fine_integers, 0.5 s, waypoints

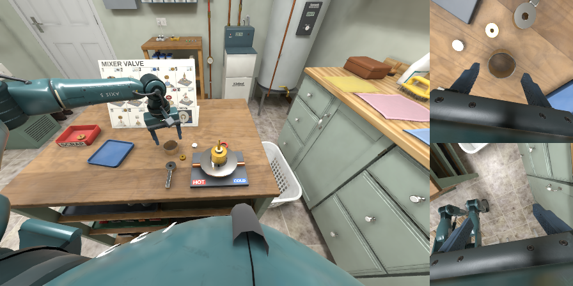R 311 -439 256, 0 0 -100, 0 -100 0, 110. L 485 262 68, -1 0 -100, -52 85 1, 77. Base. Head 10 46. Camera 109 13 467, 69 12 -72, 17 -99 0
31106,-43852,25555,-31408,0,-7,11000,48478,26234,6839,8555,-30167,-102,7725,0,0,0,1691,7982

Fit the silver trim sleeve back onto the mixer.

31102,-43827,25571,-31415,1,-6,11000,48327,26298,2801,8559,-30162,-96,7725,14,-9,-3,1687,7981
